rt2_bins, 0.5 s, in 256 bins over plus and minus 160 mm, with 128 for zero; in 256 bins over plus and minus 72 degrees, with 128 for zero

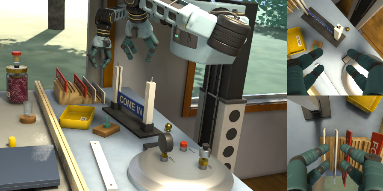R 376 -297 190, 10 1 -100, 99 4 10, 19, tips 19 -18 130, 19 17 131, -19 18 131, -19 -18 131. L 363 147 332, -27 -32 -91, -76 65 0, 43, tips 18 30 131, 19 -30 131, -19 -30 131, -19 30 131. Base. Camera 826 1220 556, -39 -87 -30, -92 39 8

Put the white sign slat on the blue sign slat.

0 111 72 72 128 127 125 211 128 128 128 128 128 128 128 128 128 128 128 128 128 128 128 128 128 128 156 128 128 128 128 128 128 128 128 128 128 128 128 128 128 128
